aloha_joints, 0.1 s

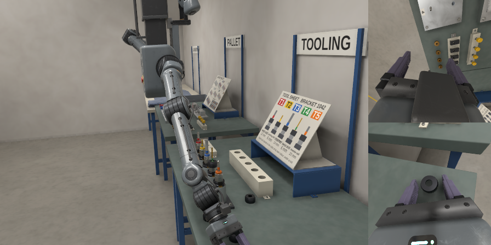R joints -19 69 -47 29 12 1 -41, 112 -973 840, 30 -71 -64, -92 -39 0, 62. L joints 45 143 -74 131 -56 16 154, 100 581 1108, 0 0 -100, 91 -41 0, 94. Torso joints 508. Base. Camera -149 -1667 1446, 16 96 -25, 98 -18 -5
[0.781, 2.493, -1.299, 2.281, -0.972, 0.283, 2.681, 1.00, -0.332, 1.200, -0.825, 0.503, 0.215, 0.025, -0.714, 0.65, 0.508, 0.000, 0.000, 0.000]

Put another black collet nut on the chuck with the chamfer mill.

[0.781, 2.493, -1.299, 2.281, -0.972, 0.283, 2.681, 1.00, -0.333, 1.200, -0.825, 0.505, 0.215, 0.024, -0.713, 0.23, 0.508, 0.000, 0.000, 0.000]
